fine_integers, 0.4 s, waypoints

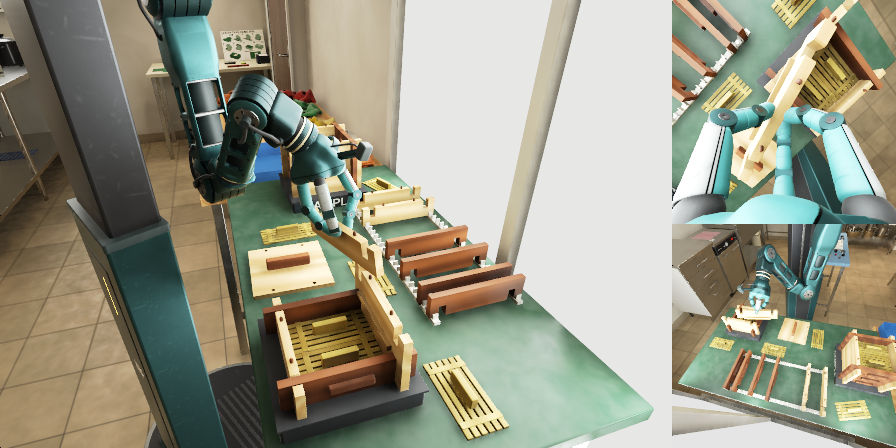R 135 -331 208, 3 -34 -94, -98 18 -9, 8, tips 0 -20 152, 7 4 149, -7 4 149. Base. Camera -263 -769 562, 58 64 -50, 73 -68 -2
13472,-33083,20776,18510,-22555,4186,773,0,-2035,15178,698,403,14890,-701,405,14913,0,0,0

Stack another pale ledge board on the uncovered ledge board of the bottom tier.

2042,-36077,17420,16093,-24825,2194,0,0,689,13508,-779,-484,13820,775,-482,13845,-17,3,0
